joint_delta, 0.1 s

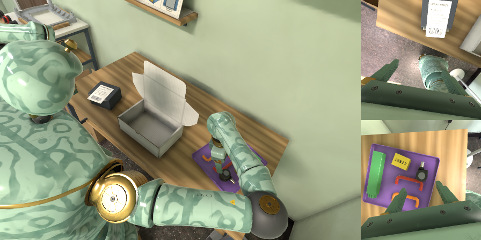R joints 140 72 -128 119 118 -112 168, 463 -423 105, 1 -31 -95, -100 -6 1, 75. L joints 148 72 -106 140 154 -117 106, 361 276 211, 0 0 -100, 0 -100 0, 110. Torso joints 170. Base. Camera 31 -388 779, 59 24 -77, 49 -87 11

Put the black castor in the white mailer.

R485508490470473504524500 L500500500500500500500500 B500500500
